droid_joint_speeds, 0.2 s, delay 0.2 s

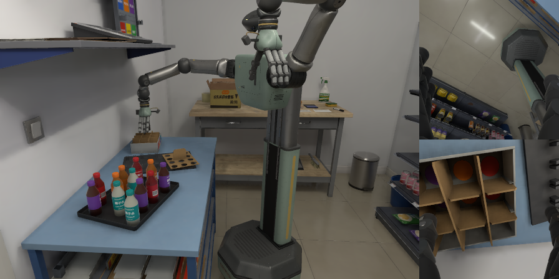R joints 98 56 -119 65 -68 21 36, 575 -496 142, 3 14 -99, 42 90 14, 126, tips 0 -73 146, 23 95 135, 0 73 147, -23 95 135. L joints 4 146 5 101 -84 57 -165, 386 456 541, 0 0 -100, 0 -100 0, 126, tips 0 76 145, 23 -74 147, 0 -74 147, -23 -74 147. Torso joints 839. Base. Camera 948 1180 636, -42 -85 -32, -90 45 -1

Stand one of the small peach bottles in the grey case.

[0.05, -0.34, -0.13, -0.11, -0.15, 0.14, -0.53, 0.06, 0.000, 0.035, 0.002, 0.000, 0.000, 0.000, 0.000, -0.033, -0.001, 0.000, 0.000, 0.000, -0.01, 0.00, 0.00, -0.01, 0.00, 0.00, -0.01, 0.00, 0.000, 0.000, 0.000, 0.000, 0.000, 0.000, 0.000, 0.000, 0.000, 0.000, 0.000, 0.000, 0.000, 0.000, 0.000, 0.00]
